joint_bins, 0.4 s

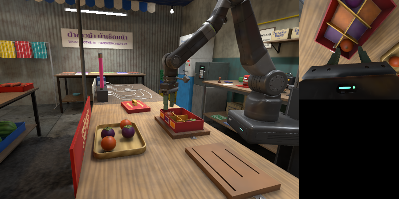R joints -10 38 94 0 47 40, 523 14 91, 0 0 -100, 50 87 0, 53. Torso joints 444. Base. Camera 569 815 316, 6 -97 -24, -100 -7 1

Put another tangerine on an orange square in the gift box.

117 144 84 128 155 91 147 128 128 128 128
